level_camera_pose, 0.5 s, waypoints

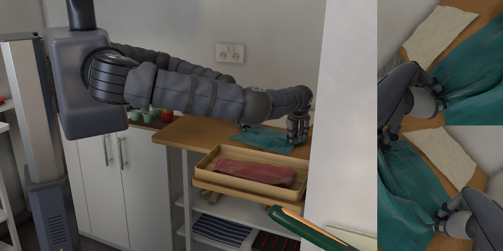R 350 535 1161, 0 100 1, 29 -1 96, 0, tips 15 42 126, 24 53 127, 4 53 127, -13 47 121, -28 49 109. L 202 532 1276, 1 100 1, -68 1 -73, 0, tips 15 -38 125, 22 -52 126, 4 -51 125, -12 -47 122, -28 -49 109. Base. Camera 1421, -1 37 93, 100 3 0
R588634540500600501529499596000t500500500i500500500m500500500r500500500l500500500 L551633569501600501432501427000t500500500i500500500m500500500r500500500l500500500 B500500500

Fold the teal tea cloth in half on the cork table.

R589628542500600503529497596000t502522492i496485494m500494497 L550628570501600502432502427000t501483494i498511496m500503498l500499500
